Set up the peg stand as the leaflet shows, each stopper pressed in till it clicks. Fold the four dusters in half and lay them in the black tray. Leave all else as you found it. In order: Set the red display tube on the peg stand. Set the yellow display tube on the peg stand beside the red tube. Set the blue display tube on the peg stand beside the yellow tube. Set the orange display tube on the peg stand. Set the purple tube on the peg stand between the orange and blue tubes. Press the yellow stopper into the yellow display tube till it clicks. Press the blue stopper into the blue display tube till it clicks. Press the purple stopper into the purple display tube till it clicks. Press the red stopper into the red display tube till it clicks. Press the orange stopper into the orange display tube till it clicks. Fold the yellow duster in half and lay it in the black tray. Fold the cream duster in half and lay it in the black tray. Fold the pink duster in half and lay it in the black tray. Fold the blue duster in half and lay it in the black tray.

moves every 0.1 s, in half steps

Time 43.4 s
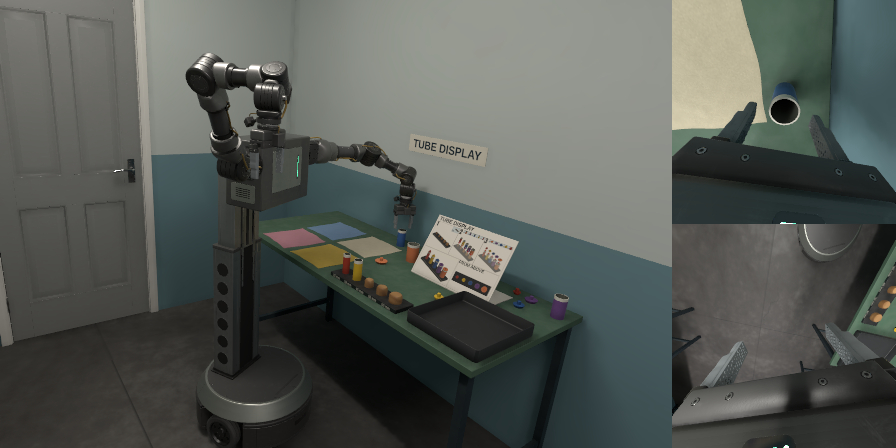C518 R457571581500600500545500589110e404504618 L601686849499600500596501527074e547589844

L499562502
L500546500
L500530500
hold
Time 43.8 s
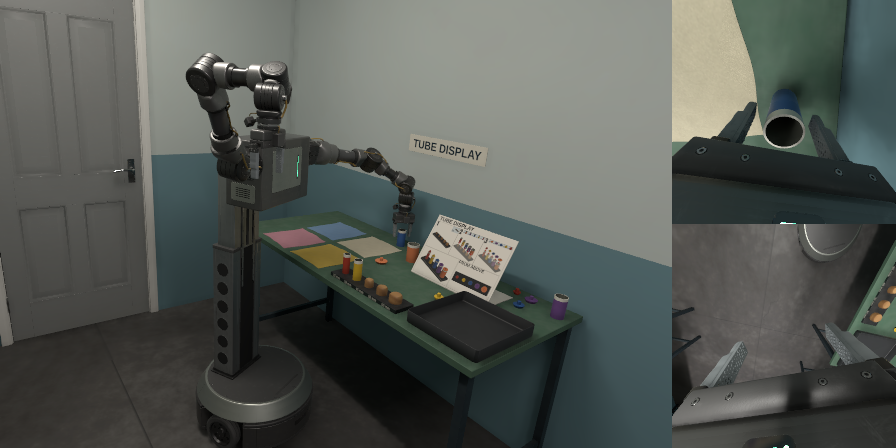C518 R457571582500600500545500589110e404504618 L601698849499600500596501527074e549596840

L500504500
hold
hold
L500498500500500500496
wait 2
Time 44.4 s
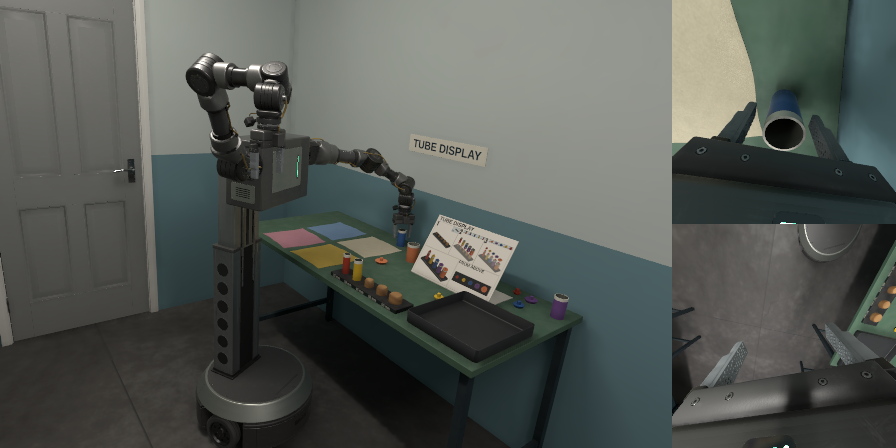C518 R457571582500600500545500589110e404504618 L601698849499600500596500527074e549596840

hold
L498500499500500500496
hold
L500500500500500500496
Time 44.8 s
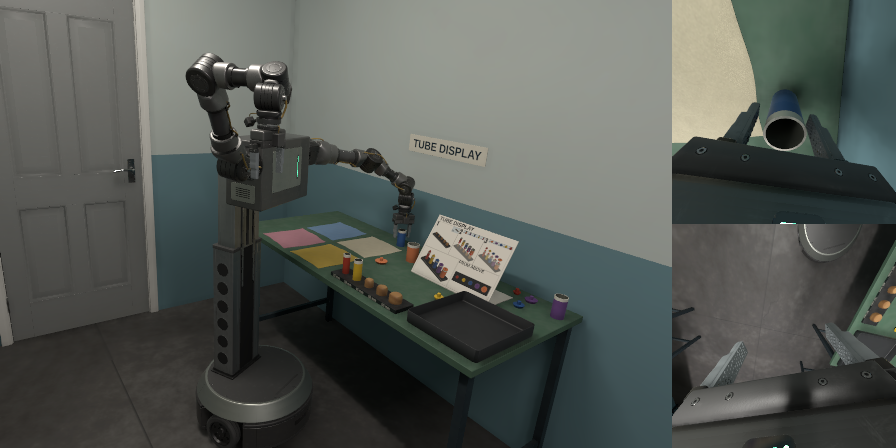C518 R457571581500600500545500589110e404504618 L601699849499600500596500527066e549596840

hold
L500500500500500500496
hold
L500500500500500500496
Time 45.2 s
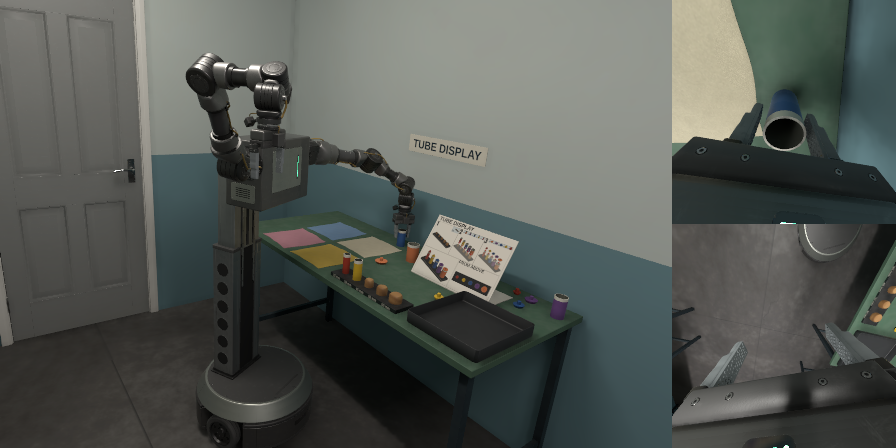C518 R457571581500600500545500589110e404504618 L601699849499600500596500527058e549596840

hold
L500500500500500500496
hold
L500500500500500500496
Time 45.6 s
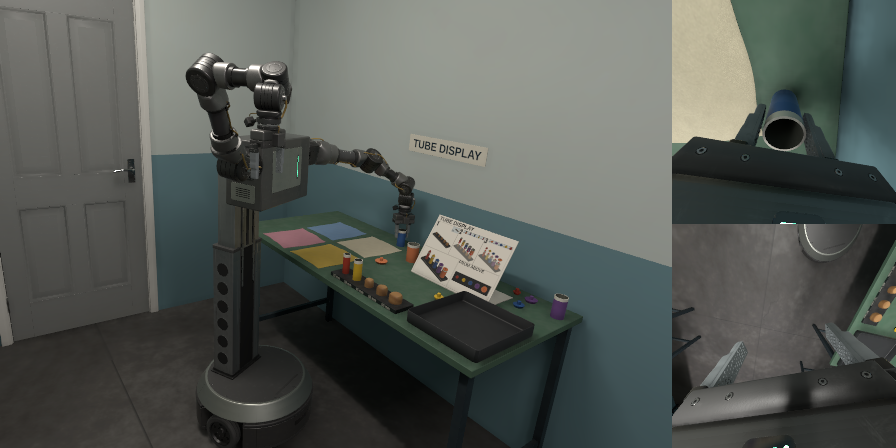C518 R457571581500600500545500589110e404504618 L601699849499600500596500527050e549596840

hold
L500500500500500500496
hold
L498500499498500499496
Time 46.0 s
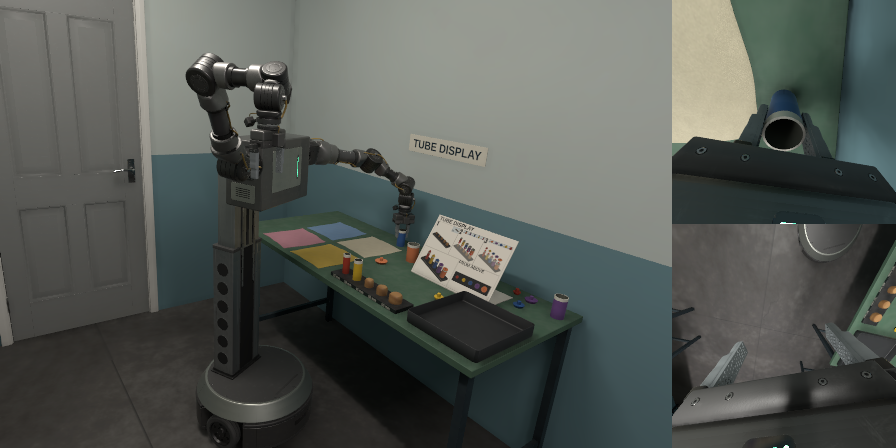C518 R457571581500600500545500589110e404504618 L601699849499600500596500527044e549596840

hold
L500500500500500500496
L500500500
L500500500500500500505
